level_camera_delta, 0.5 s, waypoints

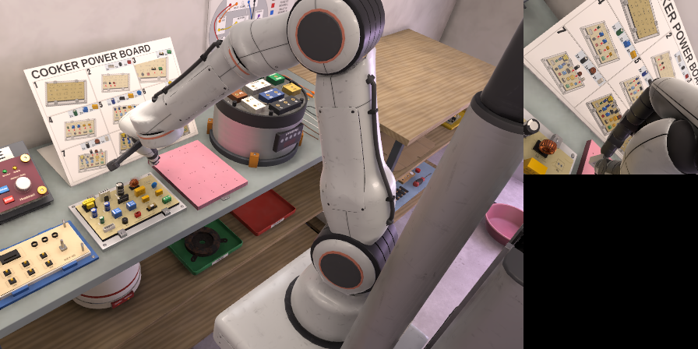R -183 694 861, 20 92 35, -65 -14 75, 0, tips 22 54 176, 23 80 178, 9 64 89, -15 61 80, -31 60 72. Base. Camera 780, 9 64 77, 99 -15 0

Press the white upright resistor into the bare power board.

R490532483499500500500t502516495i503485494m500500500r500500500l501500500 B500500500
